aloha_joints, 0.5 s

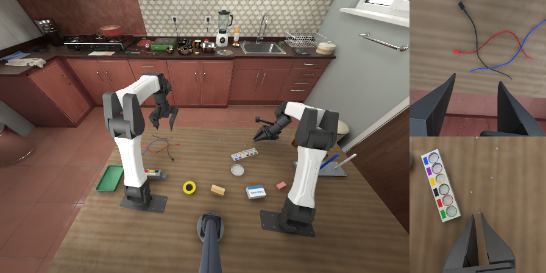R joints -3 44 73 74 63 67, 459 -209 38, -13 46 -88, 95 30 1, 13. L joints 1 25 73 82 90 1, 398 296 121, -1 0 -100, 0 100 0, 75. Camera -83 11 643, 65 9 -75, 14 -99 0
[0.012, 0.445, 1.282, 1.426, 1.572, 0.014, 1.00, -0.056, 0.760, 1.277, 1.284, 1.103, 1.163, 0.17]

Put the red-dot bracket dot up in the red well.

[0.012, 0.445, 1.282, 1.426, 1.572, 0.014, 1.00, -0.017, 0.683, 1.312, 1.253, 1.233, 1.226, 0.16]
